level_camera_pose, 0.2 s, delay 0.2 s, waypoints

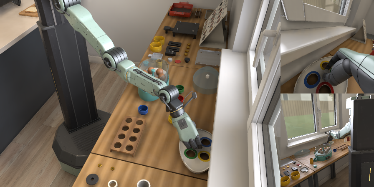R 246 910 762, 45 89 4, 11 0 -99, 0, tips 19 43 148, 21 70 150, 8 52 84, -13 49 74. Base. Camera 957, -1 63 78, 100 1 0
R562727441545589504511500401000t500500500i500500500m500500500r500500500 B500500500

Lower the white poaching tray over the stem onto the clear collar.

R560720446545589505511500401000t502517494i503483493m500500494r500501495
